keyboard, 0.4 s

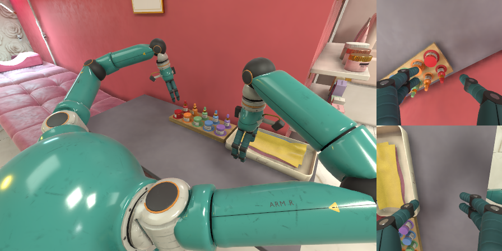R 174 360 417, 6 100 7, -61 9 -78, 79, tips 0 -49 146, 12 47 146, -12 47 147. L -83 360 833, 22 97 9, -28 -3 96, 79, tips 0 49 146, 12 -47 147, -12 -47 147. Base. Camera 503, -1 55 83, 100 2 0

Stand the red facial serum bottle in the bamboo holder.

L> a46 r1 s25 i1 e12 j4
